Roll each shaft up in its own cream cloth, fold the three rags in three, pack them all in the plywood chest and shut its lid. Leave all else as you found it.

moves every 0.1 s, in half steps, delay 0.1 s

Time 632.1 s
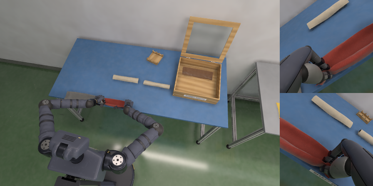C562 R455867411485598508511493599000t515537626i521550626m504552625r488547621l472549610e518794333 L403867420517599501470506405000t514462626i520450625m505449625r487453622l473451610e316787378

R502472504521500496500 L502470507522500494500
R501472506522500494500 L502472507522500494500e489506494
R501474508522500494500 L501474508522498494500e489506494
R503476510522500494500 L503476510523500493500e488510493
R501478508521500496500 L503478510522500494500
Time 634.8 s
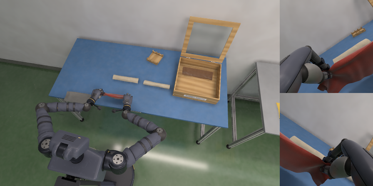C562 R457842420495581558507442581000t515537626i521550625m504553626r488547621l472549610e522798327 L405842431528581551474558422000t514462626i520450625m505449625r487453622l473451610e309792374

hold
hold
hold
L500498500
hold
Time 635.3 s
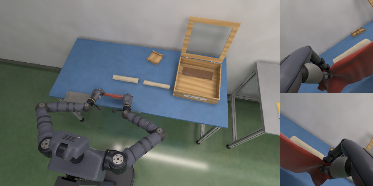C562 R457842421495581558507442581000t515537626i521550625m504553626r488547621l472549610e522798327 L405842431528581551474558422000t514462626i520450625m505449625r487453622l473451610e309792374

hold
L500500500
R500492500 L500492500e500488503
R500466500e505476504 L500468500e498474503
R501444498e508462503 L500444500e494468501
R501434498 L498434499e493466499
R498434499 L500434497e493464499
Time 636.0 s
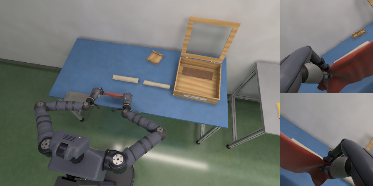C562 R457834421495581558507442581000t515537626i521550625m504553626r488547621l472549610e524791327 L405834431528581551474558422000t514462626i520450625m505449625r487453622l473451610e308785375

R500436500 L500436500e493460499
R500444500 L500444500
R500466500 L500468500
hold
hold
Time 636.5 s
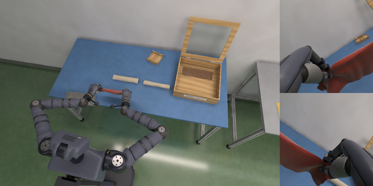C562 R457820420495581558507442581000t515537626i521550625m504553626r488547621l472549610e525786327 L405821431528581551474558422000t514462626i520450625m505449625r487453622l473451610e307779374

hold
hold
hold
R500502500
hold
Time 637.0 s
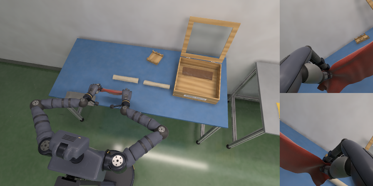C562 R457821420495581558507442581000t515537626i521550625m504553626r488547621l472549610e525786327 L405821431528581551474558422000t514462626i520450625m505449625r487453622l473451610e307779374

hold
hold
hold
hold
B500500499
B502500495
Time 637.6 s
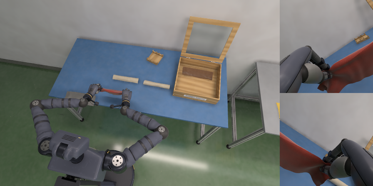C562 R457821421495581558507442581000t515537626i521550625m504553626r488547621l472549610e525786327 L405821431528581551474558422000t514462626i520450625m505449625r487453622l473451610e307779374

B504500488
B506500480
R504500501 L504500501 B509500472
B512500465
B514499458
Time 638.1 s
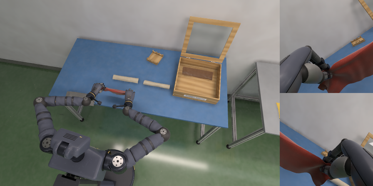C562 R468821419499581559513442580000t515537626i521550625m504553626r488547621l472549610e530786320 L417820434531581549469558425000t514462626i520450625m505449625r487453622l473451610e317779386

R503502500 B516499451
B518499446
L503500500 B520499441
B521499435
R503500500 B523498431
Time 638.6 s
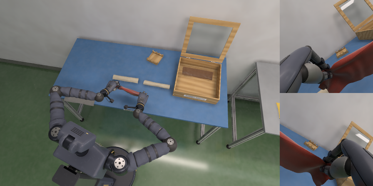C562 R499821411511581558529442576000t515537626i521550625m504553626r488547621l472549610e540786300 L452821436541581542454558432000t514462626i520450625m505449625r487453622l473451610e346779410

B524498427
B525498425
B526498422
R500498497 B527498420
L501498498 B527498418
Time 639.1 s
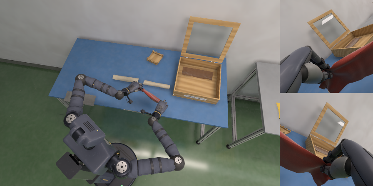C562 R540821390527581552550442565000t515537626i521550625m504553626r488547621l472549610e546786271 L501821427551581528437558448000t514462626i520450625m505449625r487453622l473451610e393779433

B527498418
B527498418
B527498419
L498500499 B526498420
B525498423
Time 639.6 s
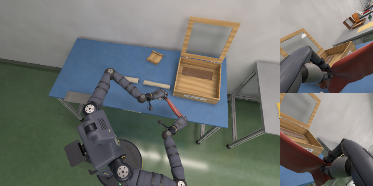C562 R574821354541581541567442546000t515537626i521550625m504553626r488547621l472549610e544786239 L549821402557581511424558470000t514462626i520450625m505449625r487453622l473451610e448779441

B525498426
B524498430
B522498435
R499500502 B520498440
L496498502 B518498445
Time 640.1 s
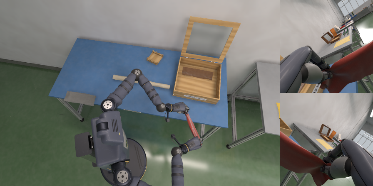C562 R594821316551581529577442526000t514537626i521550625m504553626r488547621l472549610e534786215 L583821368558581495419558492000t514462626i520450625m505449625r487453622l473451610e494779434

B516498451
B514499458
B512499464
B510499470
R499498502 B507499477
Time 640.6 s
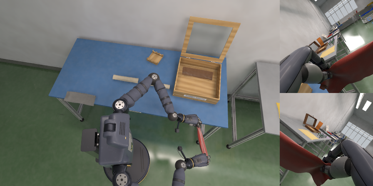C562 R600821291555581520581442513000t514537625i521550625m504553626r488547621l472549610e525786202 L598821344556581486418558506000t514462626i520450625m505449625r487453622l473451610e520779425

L499498502 B504499485
R498498503 L496498505 B502499492
B505499497
B513499499
B524499501
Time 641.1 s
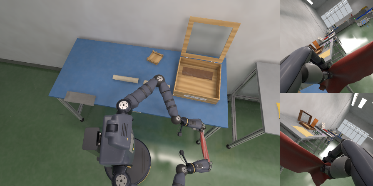C562 R602820285556581517581442510000t514537625i521550625m504553626r488547621l472549610e525786199 L601820338556581483419558509000t514462626i520450625m505449625r487453622l473451610e527779422

R508506499499500502500 B536499505
B546500507
B553500507
B559500507
B563501506
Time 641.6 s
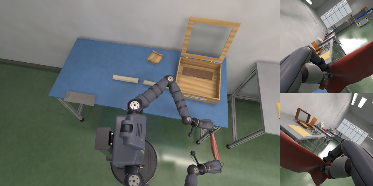C562 R625821284556581516581442510000t514537625i521550625m504553626r488547621l472549610e551786199 L625821337556581483419558510000t514462626i520450625m505449625r487453622l473451610e553779422

B564501506
B563501504
B560501503
B554501503
B546501502
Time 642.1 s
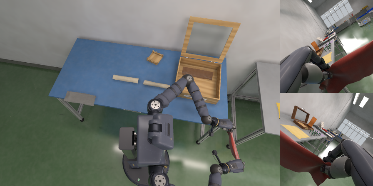C562 R660821285555581517581443510000t514537625i521550625m504553626r488547621l472549610e585786200 L660821339556581484419557509000t514462626i520450625m505449625r487453622l473451610e585779423

B537501501
B527501500
B515501500
B505501500
B502501505
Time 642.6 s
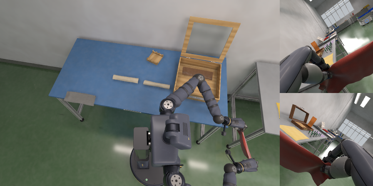C562 R676821287555582517581443511000t514537625i521550625m504553626r488547621l472549610e599786201 L675821340556582484418557508000t514462626i520450625m505449625r487453622l473451610e597779423

B504501513
L502500501 B507501523
L508504503 B510501531
R505502504 B513501539
L499500504 B515502546
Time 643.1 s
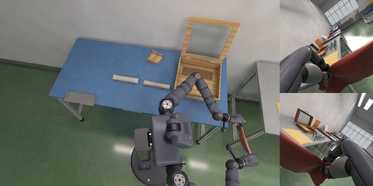C562 R680821300554581522580442518000t514537625i521550625m504553626r488547621l472549610e614786209 L675821353557581489418558502000t514462626i520450625m505449625r487453622l473451610e590779431

B517502553
B519502558
R500500503 B521502563
B523502568
L500500503 B524502572
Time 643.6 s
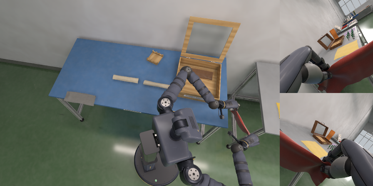C562 R689821338548581534574442535000t514537625i521550625m504553626r488547621l472549610e646786236 L672821388558581502420558483000t514462626i520450626m505449625r487453622l473451610e571779446

L498500503 B525502575
R499500502 B526503578
R499500502 B526503579
L499500502500498500500 B526503578
Lm500505498 B526503578
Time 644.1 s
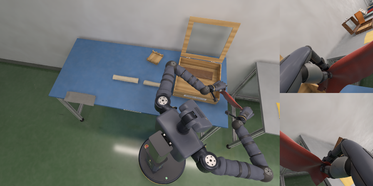C562 R688821390535581546560442555000t514537625i521550625m504553626r488547621l472549610e677786280 L656821433555581519429558460000t514461626i520449626m505449625r487453622l473451610e542779457

R498498499 B526503578
B525503576
B523503572
B522502568
B521502563
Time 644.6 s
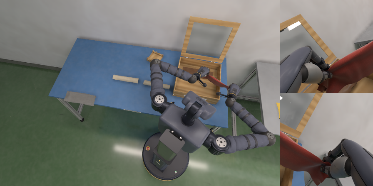C562 R671821439520581554541442571000t514537625i521550625m504553626r488547621l472549610e693786330 L628821470547581535444558440000t514461626i520449626m504449625r487453622l473451610e512779460

L501498498 B520502559
Li500512495 B517502554
R501500498 B515502546
L500498497 B513502539
R501498496 B511501532
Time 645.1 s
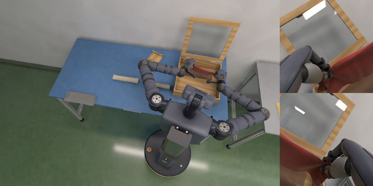C562 R650821469508581558525442578000t514537625i521550625m504552626r488547621l472549610e695786365 L602821491538581544458558430000t514461626i521449626m504449625r487453622l473451610e492779457

B508501525
L502500497 B505501518
R502498497 L502498497 B502501511
L502498497
R501498496
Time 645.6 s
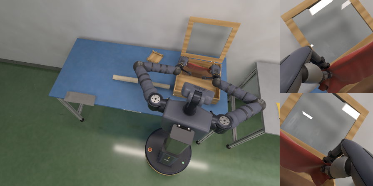C562 R643821477505581558520442579000t514537625i521550625m504552626r488547621l472549610e695786374 L593821496535581546463558427000t514460626i522448626m504449625r487453622l473451610e488779456

hold
L499500502500502500500
hold
hold
hold
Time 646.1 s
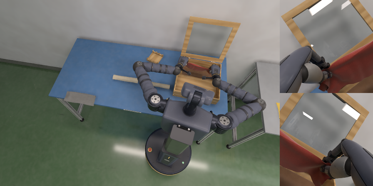C562 R643821477504581558519442579000t514537625i521550625m504552626r488547621l472549610e695786374 L593821496535581546462558427000t514460626i522448626m504449625r487453622l473451610e487779455

hold
B500500500
hold
hold
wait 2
R509514492500496500500 L505514486500496500500
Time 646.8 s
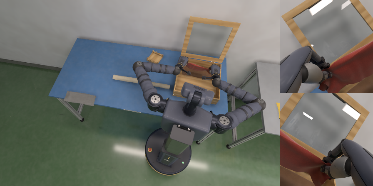C562 R642821477504581558519442579000t514537625i521550625m504552626r488547621l472549610e695786374 L593821496535581546462558427000t514460626i522448626m504449625r487453622l473451610e487779455

R517530485500494500500 L511528476500494500500
R522538482500492500500 L516534469500494500500
R521538483500492500500 L515534471500492500500
R521536483500492500500 L514536473500492500500
R519536485500492500500 L514534473500492500500e535520507
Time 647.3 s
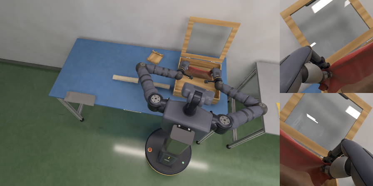C562 R648830473500581558514442581000t514537625i521550625m504552626r488547621l472549610e698790366 L596829489533581548467558425000t514460626i522448626m504449626r487453622l473451610e494786457

R517536485500494500500 L512534471502492501500
R514538485502496501500 L511536473502494501500
R509540489e500514490 L508540481500496500500
R502542494500498500500e497516498 L501544488
R495542496e496522499 L496546495
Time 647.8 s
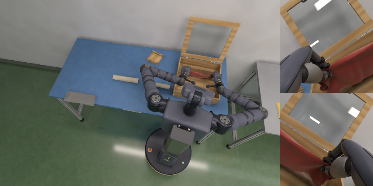C562 R651840470498581559511442581000t514537625i521550625m504552626r488547621l472549610e698794362 L599838483530581550471558424000t514460626i522448626m504449626r487453622l473451610e500792458

R496544495 L498544496
R499544494 L499544494
R499542494 L498544493e508520496
R497542490496500502500 L497544490496500502500
R495540486493500502500 L496542489493500502500
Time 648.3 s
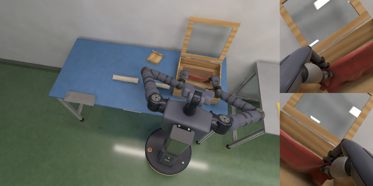C562 R650853468497582557511443582000t514537625i521550625m504552626r488547621l472549610e697801361 L598852482529582549470557423000t514460626i522448626m504449626r487453622l473451610e502799456

R494538482489500501500 L495540484490500503500
R493534479488500503500 L494538478488500503500
R492528474484500505500e504486501 L491530473484500505500
R491522465481500505500 L490522467481500505500
R491516465481500505500 L490520464479500507500e499494502
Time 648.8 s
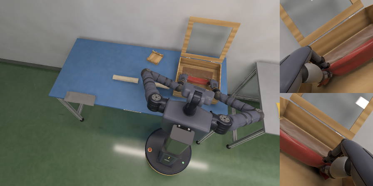C562 R648862461494589546513455588000t514537625i521550625m504552626r488547621l472549610e697800361 L596862475527589538469545416000t514460626i522448626m504449626r487453622l473451610e502803455

R490518467481500505500 L490518467481500505500
R494510478488500503500 L494510478488500503500
hold
R500500500
hold
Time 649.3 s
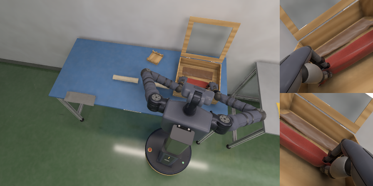C562 R647864456492592538514463592000t514537625i521550625m504552626r488547621l472549610e698798360 L595864469524592530468536413000t514460626i522448626m504449626r487453622l473451610e501803455

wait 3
R500498500t502520493i499492497m500497498r499502501l499502500 L500498500t502481493i498510496m500503498r500498500l499498500
R500496500t501505497i500504500m500507499r499512502l498510501 Lt501496497i499498499m500493499r500492500l498492501
Rt501489499i500517501m500515500r499522501l499521501 L500498500t501514499i500485500m500481501r498474502l498479501
Rt501483499i499521501m500519500r500523499l500523500 L500498500t501520499i500480500m500485500r500475500l500477500
R500500500t501481500i499521499m500515501r501516499l502515499 Lt501522500i500482499m500485500l501485499
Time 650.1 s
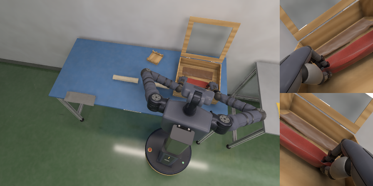C562 R647864456492592538514463592011t515534624i521558627m504562625r487562623l471563611e698798360 L595864470524592530468536413011t515464624i521440626m504437626r486437623l471438611e501803455

Rt500490500i500512498m500508500l501508499 Lt500511500l502493499
Ri500504499l501504499 Ll501496499
Li500499500
hold
hold
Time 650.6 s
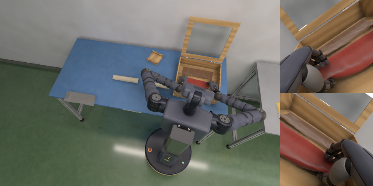C562 R647864456492592538514463592039t515520624i521573625m504574625r488574622l472576609e698798360 L595864470524592530468536413039t515480625i521426625m504427625r487426622l473424609e501803455

R494488478497500500500 L493488479497500500500
R489474459496500502500 L489474459496500502500
R489458459 L488458457e496484505
R491448470 L492448468500500500500e497476508
R494442482501500498500 L495444484503500500500e497474508
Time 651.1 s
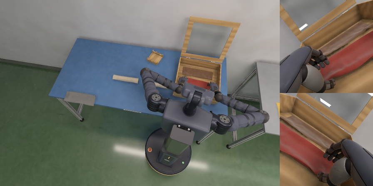C562 R645856448492593536514465593039t515520624i521573625m504574625r488574622l472576609e700794355 L593856461524593528468535412039t515480625i521426625m504427625r487426622l473424609e500800456

R497442490505500496500 L496442492506500499500e499472507
R498440496510500497500 L498440496508500496500
R501440498511500499500 L501438498510500497500
R501440506512500497500e506480489 L502440504512500497500
R505440514514500495500e501482498 L506442512515500497500
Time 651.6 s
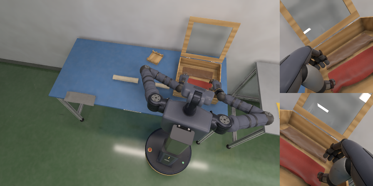C562 R645839448494589544513457589039t515520624i521573625m504574625r488574622l472576609e702788351 L593839461526590536469543415039t515480625i521426625m504427625r487426622l473424609e500793457

R504442518516500495500e504486495 L504444518516500495500
R504444518516500495500e501490498 L504442518516500495500
R505442516516500495500e502488497 L505442516516500495500
R505446514515500497500 L505446514515500497500
R503466510510500497500 L503466510510500497500
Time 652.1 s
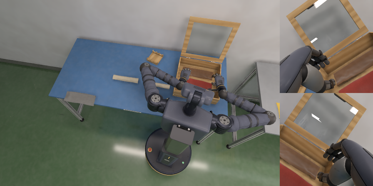C562 R646823453498582557511443582039t515520624i521573625m504574625r488574622l472576609e702785350 L594823466529582549470556423039t515480625i521426625m504427625r487426622l473424609e500786458

hold
hold
L500500500
hold
B499500496
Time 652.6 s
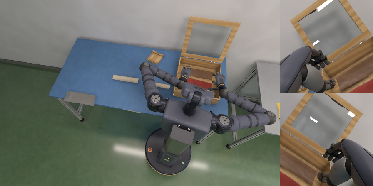C562 R646822453498581558511442581039t515520624i521573625m504574625r488574622l472576609e702785350 L594822467530581550471558424039t515480625i521426625m504427625r487426622l473424609e500786458

B497500489
B495500480
B492500472
R501498496 L502498497 B490500465
R501498496 B488500459
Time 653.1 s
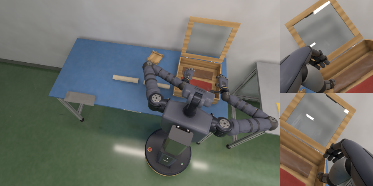C562 R654822443503581558518442580039t515520624i521573625m504574625r488574622l472576609e701785335 L604822460534581547464558426039t515480625i521426625m504427625r487426622l473424609e509786460

B486501452
R501500498 B485501445
L500500497 B483501440
B482501435
R500498497 L500500497 B481501430
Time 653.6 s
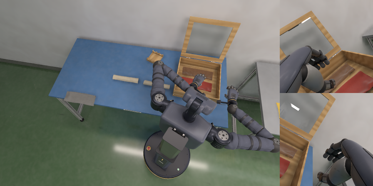C562 R670822413515581556535442574039t515520624i521573625m504574625r488574622l472576609e693785297 L624822441543581539449558436039t515480625i521426625m504427625r487426622l473424609e532786461

B479501426
B478502423
B478502420
B478502420
L500500500 B477502420
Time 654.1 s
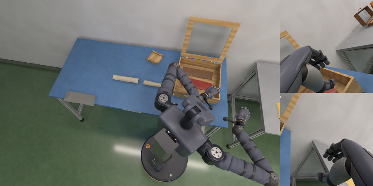C562 R680822367531581549555442560039t515520624i521573625m504574625r488574622l472576609e668785250 L645822407553581524433558454039t515480625i521426625m504427625r487426622l473424609e563786454

B477502419
B478502419
B478502421
B478502424
B480502427
